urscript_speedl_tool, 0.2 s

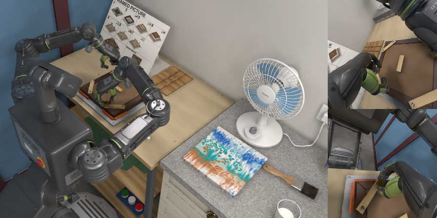R -174 1126 1168, 0 100 0, -97 0 -25, 17, tips 14 29 124, 24 61 125, 7 61 125, -10 43 56, -22 42 51. L -166 1076 1352, 0 100 0, -100 0 3, 17, tips 16 -24 107, 17 -70 108, 6 -43 74, -10 -40 66, -21 -39 60. Base. Camera 1191, 6 70 71, 100 -8 0

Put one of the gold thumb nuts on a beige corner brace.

speedl(in_tool([0.001, 0.001, 0.001, 0.02, 0.01, 2.00]), a=5) # right
rq_move(249) # right
set_thumb([0.000, 0.000, 0.000]) # right
set_index([0.000, 0.000, 0.000]) # right
set_middle([0.000, 0.000, 0.000]) # right
set_ring([0.000, 0.000, 0.000]) # right
set_little([0.000, 0.000, 0.000]) # right
speedl(in_tool([0.001, -0.001, 0.000, 0.00, 0.00, 0.00]), a=5) # left
rq_move(207) # left
set_thumb([0.000, 0.000, 0.000]) # left
set_index([0.000, 0.000, 0.000]) # left
set_middle([0.000, 0.000, 0.000]) # left
set_ring([0.000, 0.000, 0.000]) # left
set_little([0.000, 0.000, 0.000]) # left
set_base([0.000, 0.000, 0.00])
